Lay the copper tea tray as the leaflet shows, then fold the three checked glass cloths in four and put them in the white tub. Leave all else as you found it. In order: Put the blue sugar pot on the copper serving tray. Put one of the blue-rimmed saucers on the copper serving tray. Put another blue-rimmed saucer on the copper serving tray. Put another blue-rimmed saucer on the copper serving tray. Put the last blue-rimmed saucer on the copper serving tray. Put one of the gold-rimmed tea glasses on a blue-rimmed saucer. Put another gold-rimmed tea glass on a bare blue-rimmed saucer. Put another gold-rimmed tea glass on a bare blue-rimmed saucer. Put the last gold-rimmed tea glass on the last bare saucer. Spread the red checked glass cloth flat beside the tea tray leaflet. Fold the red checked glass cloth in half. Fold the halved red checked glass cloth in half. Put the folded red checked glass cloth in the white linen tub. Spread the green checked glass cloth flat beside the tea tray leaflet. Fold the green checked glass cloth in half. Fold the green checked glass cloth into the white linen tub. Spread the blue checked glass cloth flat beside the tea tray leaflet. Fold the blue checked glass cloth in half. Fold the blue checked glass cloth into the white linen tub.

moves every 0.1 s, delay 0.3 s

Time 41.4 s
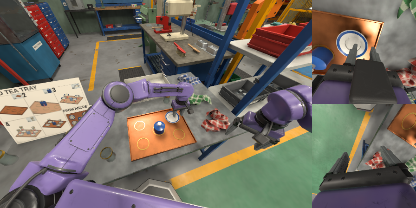C548 R586607295500600500419500559094e633563226 L535643352500600500597500524040e467563311 E510548

L447483505500489500500e451474504
L436489506500487500500
L430493507499486500500
L428495507499485500500e441481497
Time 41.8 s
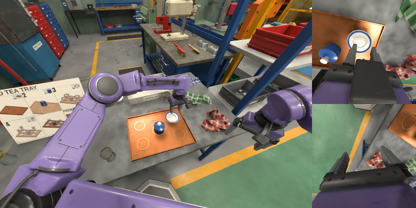C548 R586607295500600500419500559094e633563226 L529634353500600500596500528043e461556311 E510548

L427496507499485500500e442484494
L427496506499485500500e442487491
L427496506500485500500e444489489
L426496507500485500500e446491486
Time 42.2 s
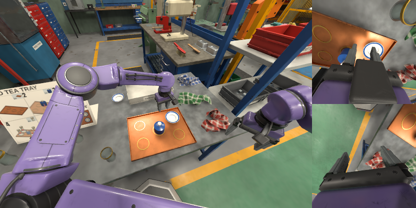C548 R586607295500600500419500559094e633563226 L508631355500600500591500542043e444548311 E510548

L428496510500484500500e450495486
L429497514499483501500e455498485
L430499520499482501500e462502488
L432500526499481501500e469505490
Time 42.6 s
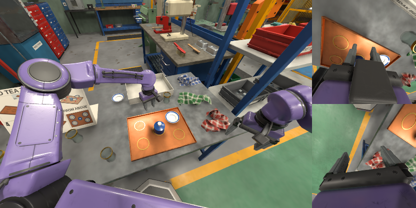C548 R586607295500600500419500559094e633563226 L486630357501600501583499556043e427545308 E510548

L433501530500480500500e474507492
L434501532500479500500e478510495
L434502533500479501500e482511497
L434502534500479501500e486512499
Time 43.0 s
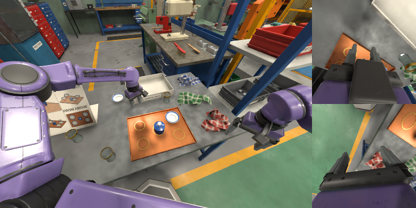C548 R586607295500600500419500559094e633563226 L465629363500600500571500570043e414545304 E510548

L435503534500480501500e490513501
L437504534500480500500e493515503
L442507532500483500500e497518506
L449512531501486500500e501521509
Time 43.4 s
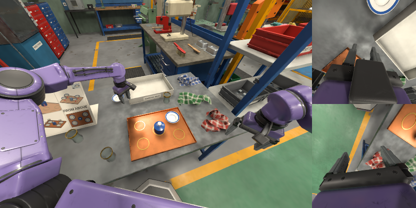C548 R586607295500600500419500559094e633563226 L446630373500600500555500584043e408548303 E510548

L458518528501491501500e505524512
L468522525
L478521520
L486517515
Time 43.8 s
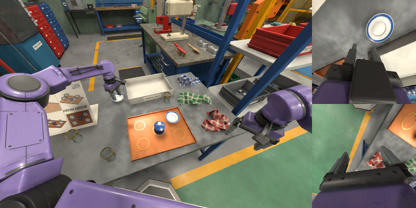C548 R586607295500600500419500559094e633563226 L429632382501600499539500592043e407553304 E510548

L492511509
hold
hold
L499501501500500500500
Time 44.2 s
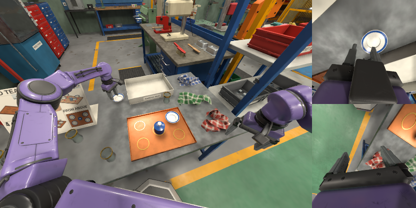C548 R586607295500600500419500559094e633563226 L421638388500600500536500593043e409560308 E510548

L500500500
L500500500
L500500500
L500503500
L499508500
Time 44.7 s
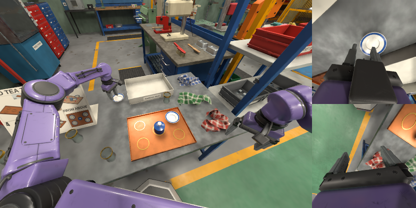C548 R586607295500600500419500559094e633563226 L421639389500600500536500593043e410561309 E510548

L499515500
L498520500
L499522500
L499521500
L499518500
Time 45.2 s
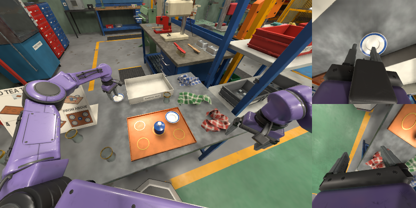C548 R586607295500600500419500559094e633563226 L421641389500600500536500593043e410562309 E510548

L500515500
L500511500
L500508500
hold
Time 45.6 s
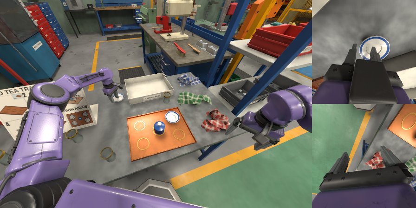C548 R586607295500600500419500559094e633563226 L420647389500600500536500593043e411565310 E510548

hold
hold
hold
L500500500500500500497
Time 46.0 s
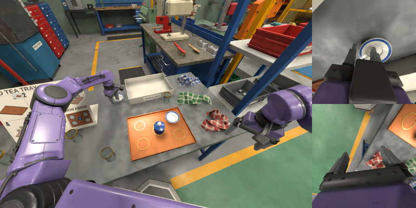C548 R586607295500600500419500559094e633563226 L420650389500600500536500593043e411567310 E510548

hold
L500500500500500500497
hold
L500500500500500500497
hold
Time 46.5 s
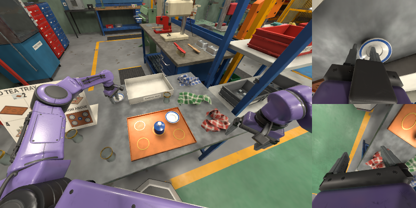C548 R586607295500600500419500559094e633563226 L420650389500600500536500593040e412567311 E510548

L500500500500500500497
hold
L500500499500500500497
hold
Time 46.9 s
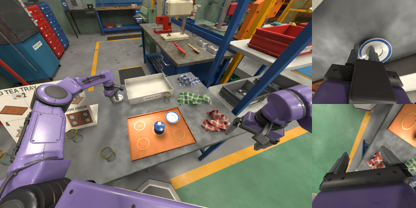C548 R586607295500600500419500559094e633563226 L420650389500600500536500593034e412567311 E510548

L500500500500499500497
hold
L500500500500500500497
L500500500500500500500
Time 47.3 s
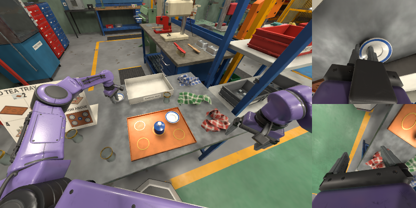C548 R586607295500600500419500559094e633563226 L420650389500600500536500593028e411567311 E510548

L500500500500500500497
hold
L500500500500500500497
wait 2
L500496499
L500492499
L500484498
L500477497500500500497
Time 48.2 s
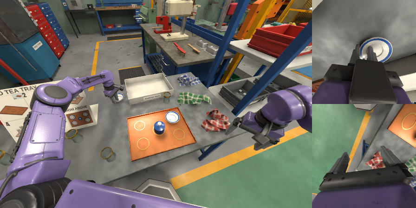C548 R586607295500600500419500559094e633563226 L420650389500600500536500593025e411566311 E510548

L501472494
L502470489500500500497e486481489
L504474478
L506479467500500500497
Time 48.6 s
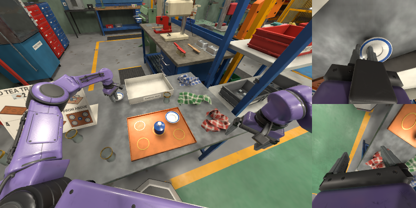C548 R586607295500600500419500559094e633563226 L420646388500600500536500593025e411564310 E510548

L509485455
L511490445
L513493439e464478463
L515495437e466483463
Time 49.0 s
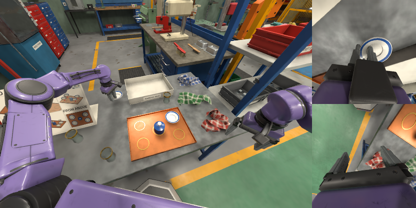C548 R586607295500600500419500559094e633562226 L421638382500600500536500593025e405558305 E510548

L519496438499503499500e470488466
L525497442499506499500e478491472
L534499448499511500500e487492481
L542500455499515500500e497492491
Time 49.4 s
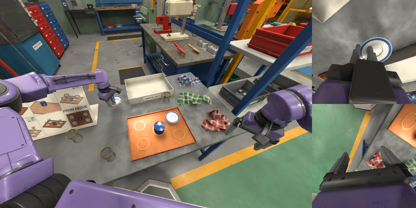C548 R586607295500600500419500559094e633563226 L425636365500600501536499593025e395550295 E510548

L549501460499519500500e505492500
L553501464499521500500e511491506
L556501465500523500500e516491510
L556502466500523500500e520490513
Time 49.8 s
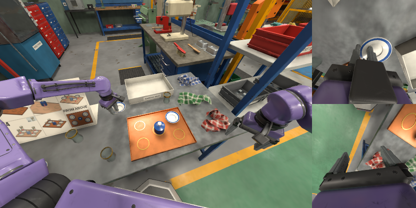C548 R586607295500600500419500559094e633563226 L435636350500600500546500589025e390547288 E510548

L554503467500522500500e522491515
L550506469499520499500
L542509473499516499500
L534512478499511499500
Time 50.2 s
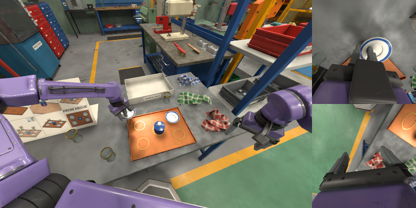C548 R586607295500600500419500559094e633562226 L451636340499600500565500576025e394544290 E510548

L523512485500507499500
L515511490
hold
hold
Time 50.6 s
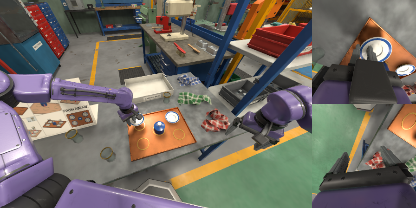C548 R586607295500600500419500559094e633563226 L464639332500600500577500564025e401542295 E510548

hold
hold
hold
L500503500
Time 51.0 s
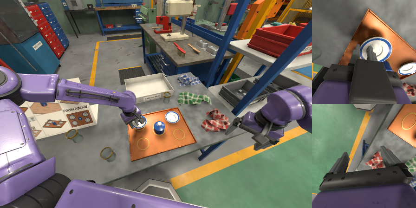C548 R586607295500600500419500559094e633563226 L467641330500600500578500563025e404542297 E510548

L500507499
L499512499e501506504
L499515499e502508506
L499515499e502508506
L500514499e502506505
L500512499e503506505
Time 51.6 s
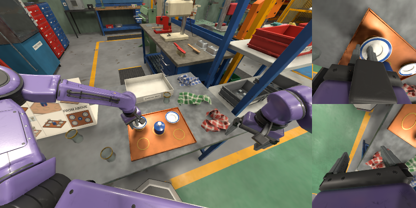C548 R586607295500600500419500559094e633563226 L467643330500600500578500563025e404543297 E510548

L500510500e502505504
L500507500
L500505500
L500503500
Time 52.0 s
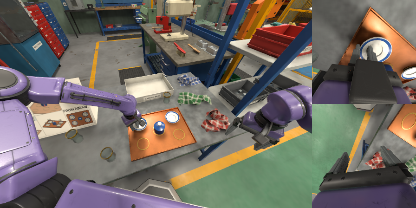C548 R586607295500600500419500559094e633563226 L467647330500600500578500563025e405545299 E510548

hold
hold
hold
L499502500499500501515
